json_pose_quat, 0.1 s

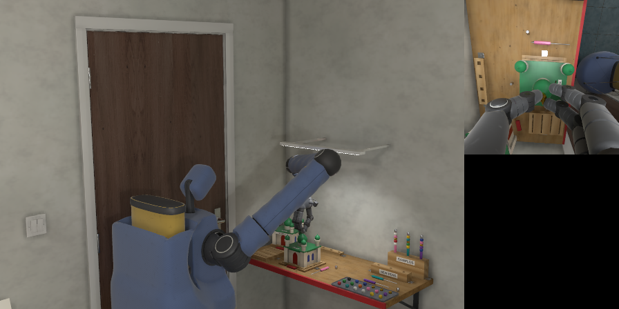R 751 -96 196, 2 0 -100, -100 5 -2, 6, tips 0 -10 175, 15 23 178, -15 14 176. Base. Camera -1581 -1869 1049, 71 69 -16, 70 -72 -1
{"arm": {"position": [0.751, -0.096, 0.196], "rotation": [0.006, -0.690, 0.724, -0.006], "gripper": 0.006, "thumb": [0.000, -0.010, 0.175], "index": [0.015, 0.023, 0.178], "middle": [-0.015, 0.014, 0.176]}, "base": [0.000, 0.000, 0.000]}

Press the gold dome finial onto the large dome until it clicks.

{"arm": {"position": [0.750, -0.095, 0.192], "gripper": 0.000, "thumb": [0.000, -0.004, 0.173], "index": [0.015, 0.022, 0.178], "middle": [-0.015, 0.007, 0.173]}}
